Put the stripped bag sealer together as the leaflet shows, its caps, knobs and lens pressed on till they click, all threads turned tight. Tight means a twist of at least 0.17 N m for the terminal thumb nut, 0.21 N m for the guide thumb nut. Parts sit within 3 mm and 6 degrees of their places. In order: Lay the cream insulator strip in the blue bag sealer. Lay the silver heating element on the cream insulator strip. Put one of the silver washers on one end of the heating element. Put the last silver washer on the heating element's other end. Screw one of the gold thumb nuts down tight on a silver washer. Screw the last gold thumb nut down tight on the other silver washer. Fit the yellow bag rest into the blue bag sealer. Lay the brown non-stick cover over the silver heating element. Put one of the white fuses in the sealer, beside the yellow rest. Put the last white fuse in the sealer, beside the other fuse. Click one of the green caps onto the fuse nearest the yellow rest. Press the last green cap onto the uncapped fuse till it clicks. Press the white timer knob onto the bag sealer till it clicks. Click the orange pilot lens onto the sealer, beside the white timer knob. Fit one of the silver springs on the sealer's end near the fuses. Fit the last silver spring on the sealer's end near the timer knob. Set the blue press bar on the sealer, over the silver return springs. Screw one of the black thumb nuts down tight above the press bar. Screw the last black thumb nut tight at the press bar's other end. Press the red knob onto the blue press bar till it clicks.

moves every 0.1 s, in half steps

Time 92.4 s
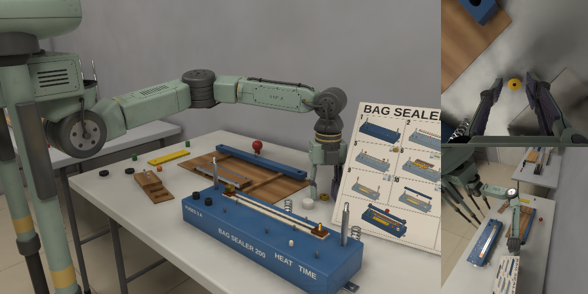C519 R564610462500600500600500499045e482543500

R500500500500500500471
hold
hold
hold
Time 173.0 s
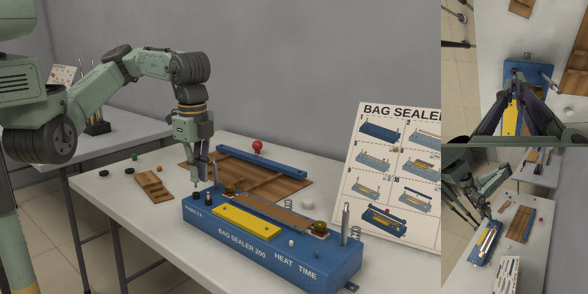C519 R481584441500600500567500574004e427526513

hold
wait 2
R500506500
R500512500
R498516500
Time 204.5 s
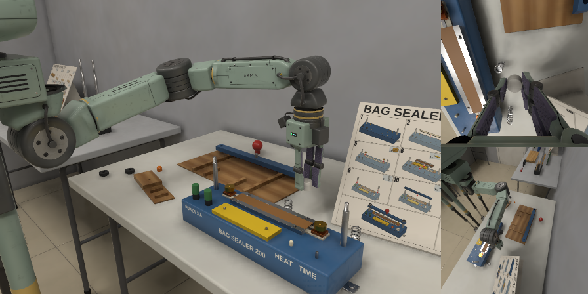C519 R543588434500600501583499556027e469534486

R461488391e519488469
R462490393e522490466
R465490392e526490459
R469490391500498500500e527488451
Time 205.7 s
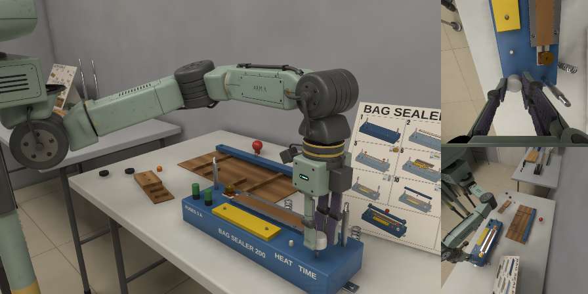C519 R537588381500600500582500558027e485533454

R500500500500500500500
hold
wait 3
R502510502
R502520502e500500502
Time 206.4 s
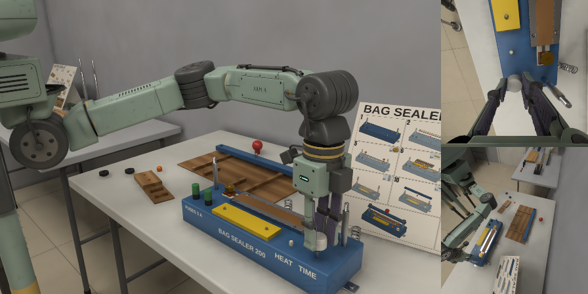C519 R537589381500600500582500558027e485533454

R500522502e502504500
R500516500e502508502
R500518500e502510502
R500520500
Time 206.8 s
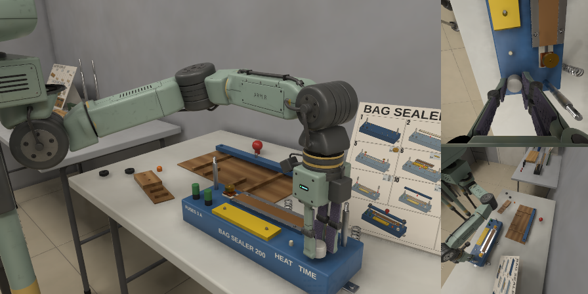C519 R537593381500600500582500558027e485534455

R500522500
R500518500
R500516500
R500520500
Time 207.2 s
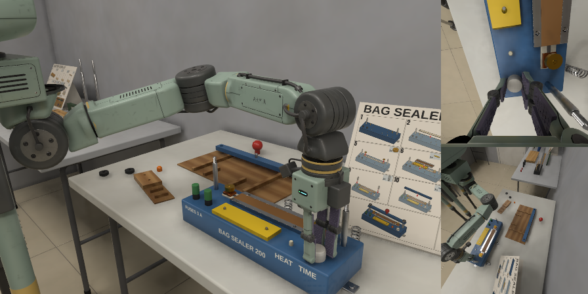C519 R537595381501600500582500558027e485536455

R500522500
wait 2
R500514498
R500508498
R500500498
R500496498
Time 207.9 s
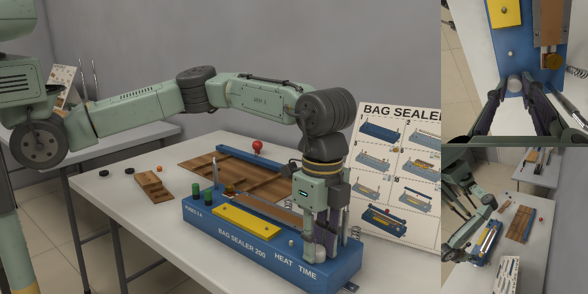C519 R537595381500600500582500558027e485536455

R500494498
hold
hold
R500494498500500500510
R500494498500500500509
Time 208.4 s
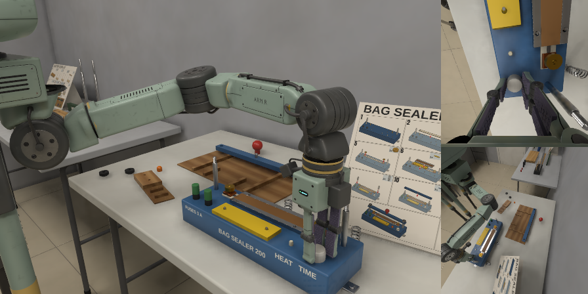C519 R537594381500600500582500558031e485536455

hold
hold
R500490502
R499470504
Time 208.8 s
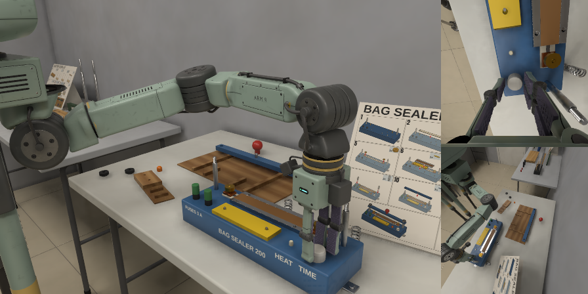C519 R537593381500600500582500558036e485535455

R493448521500502500500e488470516
R482438551500504500500e476462544
R474446580500504500503e464466572
R467472601500506500500e458484589
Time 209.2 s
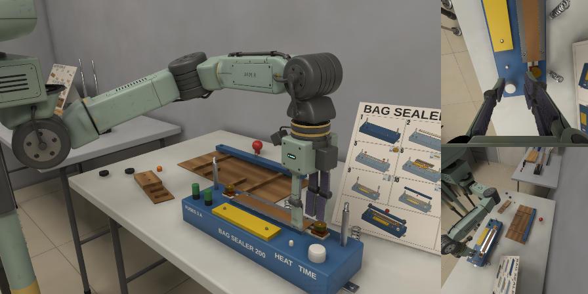C519 R534582390501600500583500556037e481529463

R463490611500508502500e450494597
R461498612500508502500e446500595
R462500608502508502500e442502587
R461500610502508502500e436504586
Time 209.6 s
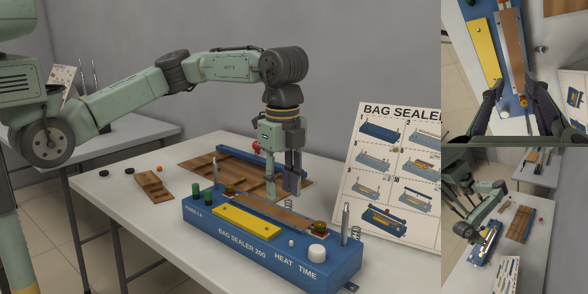C519 R525581415501600500586500551040e469528483

R464500609500506502500e433506579
R463500613500506500500e427508578
R461500610502508500500e425510571
R458500607502508502500e425512563
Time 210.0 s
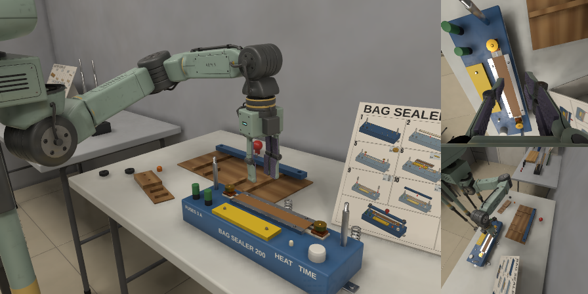C519 R519581435501600500588499547039e455530499

R453500608502508502500e417510559
R448500607500508502500e412510556
R443498600500508500500e409512551
R439498597500506500500e408512543
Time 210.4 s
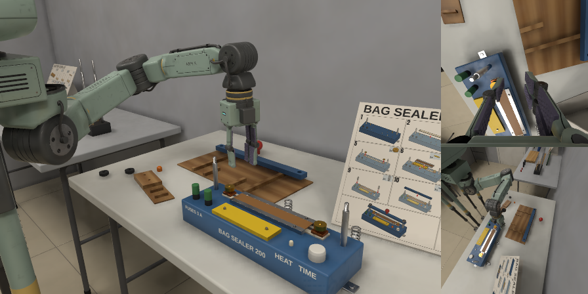C519 R507580459501600500591499541040e437532511

R435500598502506502500e403516540
R430500593502508502500e405518532
R427498588502508502500e400516527
R424498585500508500500e392494515
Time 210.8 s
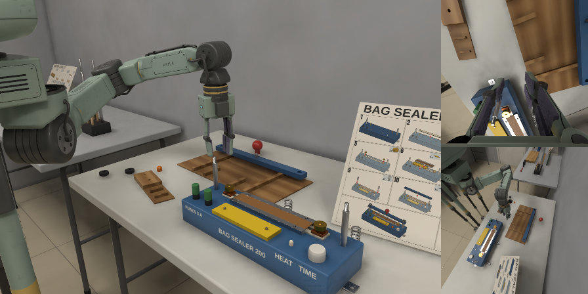C519 R492580478500600500593500537040e416536518

R420498583500508500500e384482507
R417498578502506502500e389492502
R413500577502506502500e396510497
R413500579500508502500e390500488
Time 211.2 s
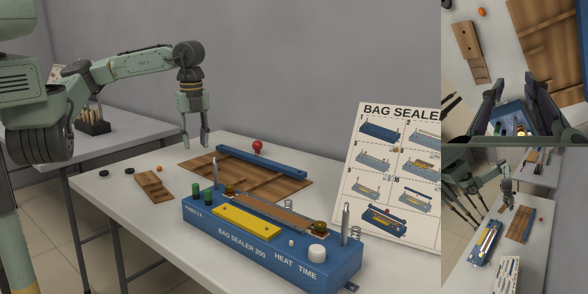C519 R475580495500600500595500532040e392535519

R413498577500508500500e390486478
R411498577500508500500e395492473
R413500577500508502500e406506473
R415500577500506502500e411494466
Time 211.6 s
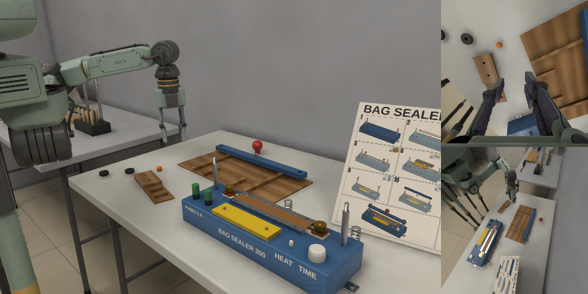C519 R458580511500600499597500526040e371535515

R418514574502506502500e420492464
R426538566502506500500e431516470
R446558548e452538483
R472560526e471534492
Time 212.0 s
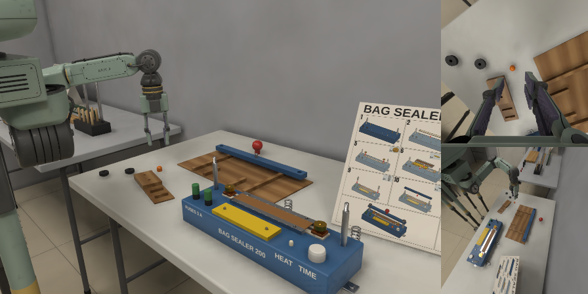C519 R444588523501600499597500523040e356538509

R490544506
hold
hold
hold
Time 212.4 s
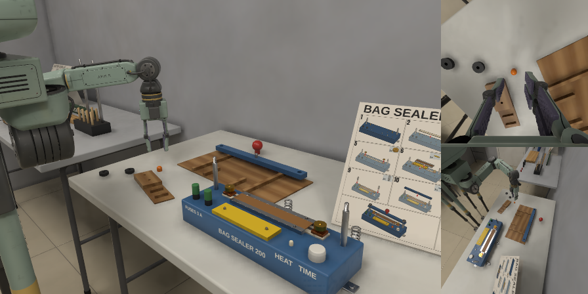C519 R444592523500600500597500523040e355541509

R500500500500502500500
hold
hold
hold
R500520500
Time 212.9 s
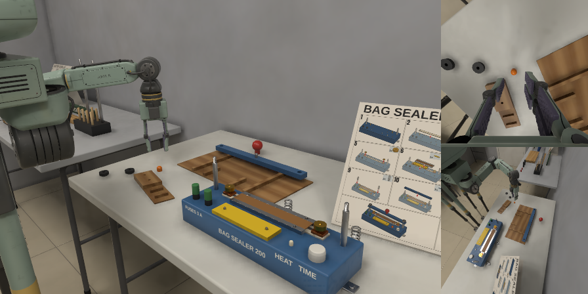C519 R444592523500600500597500522040e355541509

R500544500
R498568500
R498574500e496532501
R498564498
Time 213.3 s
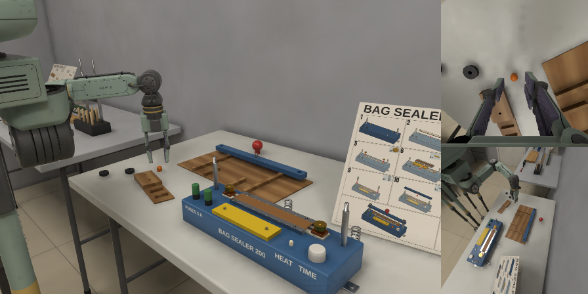C519 R443604523500600499597500522040e354547509

R500542500
R500520500
R500506500
hold
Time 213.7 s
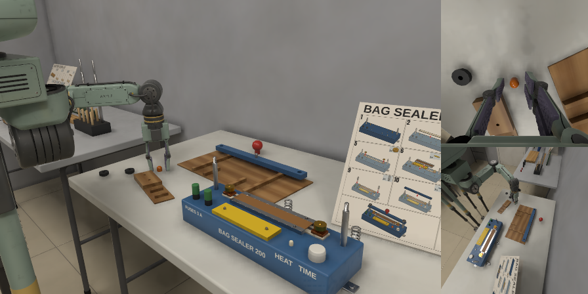C519 R443610523500600500597500522040e354550509

R500500500502500500468
hold
R500500500500500500500
hold
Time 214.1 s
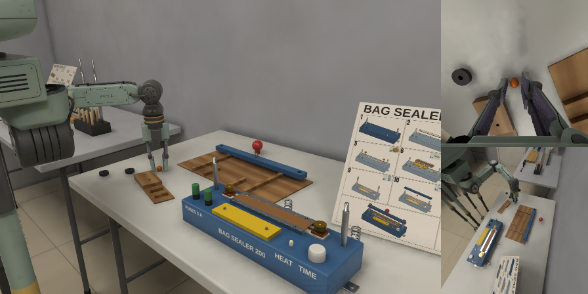C519 R443610523500600500597500522022e354550509

hold
hold
hold
hold
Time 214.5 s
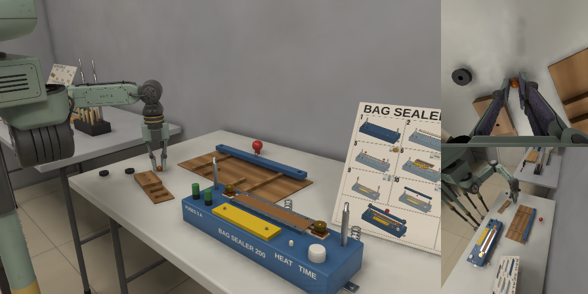C519 R443610523500600500597500522016e354550509

hold
hold
R507482495
R515466487
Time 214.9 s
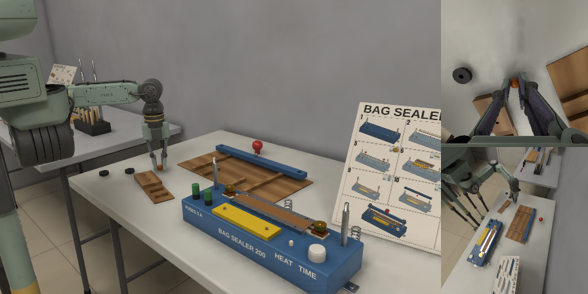C519 R444607522500600500597500522015e354549509

R540460466500498500500
R565466447e561472528
R582476434500498502500
R585482431500498500500
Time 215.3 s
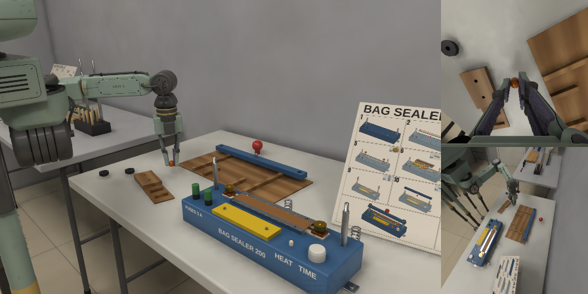C519 R458601511499600500597501524015e365544514

R583488430498496500500e588486530
R583488432e593484525
R583488432500498500500e598482520
R585486431500498498500e599484514
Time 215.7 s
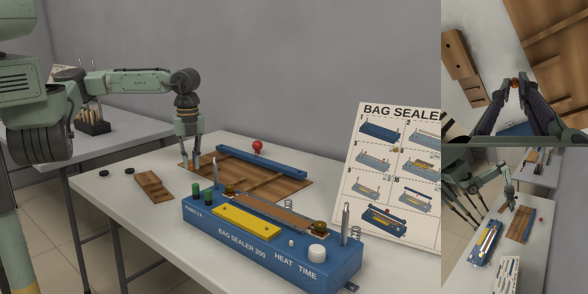C519 R475598497499600500597501526015e385541520

R585486431500496498500e601482508
R585486429e604486503
R585488431e608486495
R585488431498498500500e607490489
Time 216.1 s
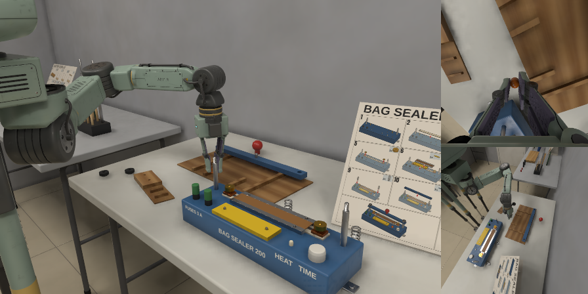C519 R492596483499600500596501527015e407537520

R585488431498496500500e604488482
R583486430500496498500e602488475
R583486430e599486469
R585486429500498498500e600492463
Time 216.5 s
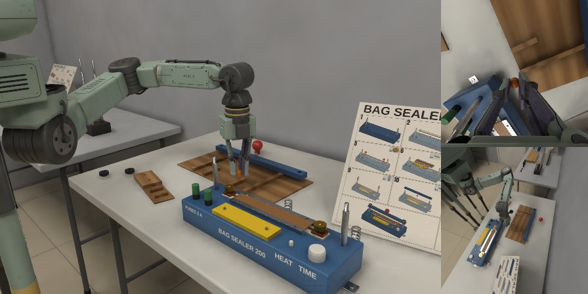C519 R509593468499600500596501530015e429534515

R582488428e595494458
R578488425500496498500e590492452
R571486420e585490447
R565486412500496498500e582492443
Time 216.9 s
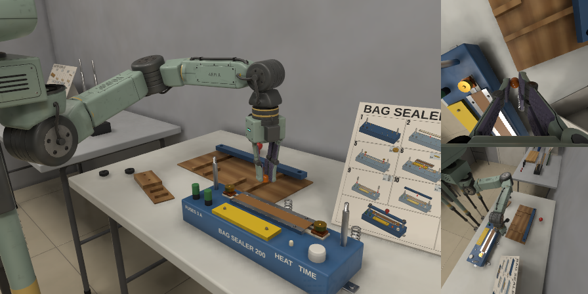C519 R525590452499600500595500532015e448533505

R556486406e577492439
R544486403e569494439
R530486400498498498500e558490441
R520488394e552490442
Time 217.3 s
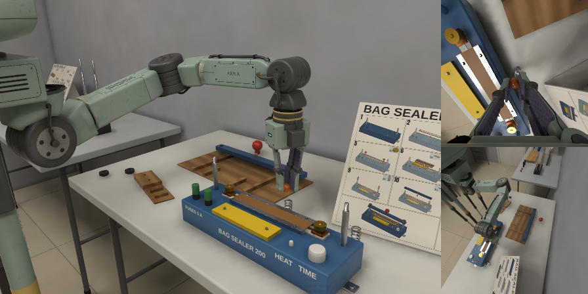C519 R533587431500600500594500533015e463531491

R503490394500496500500e545492444
R491488392e541490444
R485488392e535486444
R481490391498498500500
